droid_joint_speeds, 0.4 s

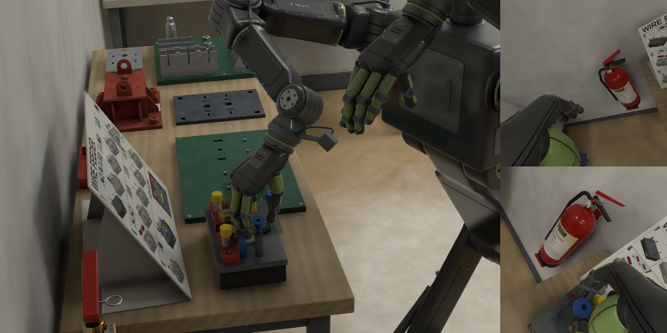R joints 107 21 -112 113 -119 71 -83, 471 -25 993, -1 -2 -100, 100 5 -1, 31, tips 15 24 124, 24 70 125, 6 70 126, -10 41 66, -22 39 60. L joints 128 54 -80 113 95 -100 60, 403 212 1278, 0 0 -100, -100 0 0, 96, tips 15 12 123, 21 -106 124, 4 -106 125, -13 -107 122, -28 -104 102. Torso joints 447. Base. Camera 1109 1028 1766, -45 -76 -47, -85 53 -4

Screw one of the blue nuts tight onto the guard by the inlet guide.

[0.04, 0.35, -0.13, -0.07, 0.37, -1.07, -1.74, 0.68, 0.000, 0.000, 0.000, 0.000, 0.000, 0.000, 0.000, 0.000, 0.000, 0.000, 0.000, 0.000, 0.000, 0.000, 0.000, 0.00, 0.01, 0.00, 0.00, 0.00, 0.00, 0.00, 0.00, 0.000, 0.000, 0.000, 0.000, 0.000, 0.000, 0.000, 0.000, 0.000, 0.000, 0.000, 0.000, 0.000, 0.000, 0.000, 0.002, 0.000, 0.000, 0.000]
